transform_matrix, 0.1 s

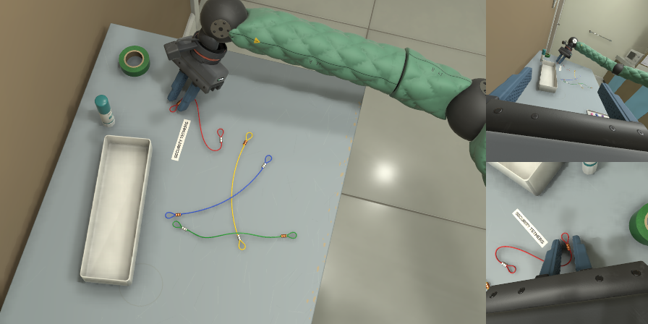R 888 -627 866, 32 50 -80, 84 -54 0, 20. L 892 11 1098, -1 -100 -7, -99 0 14, 110. Camera 600 14 2251, 9 -37 -93, -97 -26 1
right matrix: 0.433 0.842 0.323 0.888 0.676 -0.540 0.502 -0.627 0.596 0.001 -0.803 0.866; gripper: 0.020
left matrix: 0.135 -0.991 -0.013 0.892 -0.072 0.003 -0.997 0.011 0.988 0.136 -0.071 1.098; gripper: 0.110

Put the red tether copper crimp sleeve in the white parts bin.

right matrix: 0.435 0.842 0.319 0.889 0.678 -0.540 0.499 -0.627 0.593 -0.001 -0.805 0.865
left matrix: 0.135 -0.991 -0.013 0.893 -0.072 0.003 -0.997 0.010 0.988 0.136 -0.071 1.097
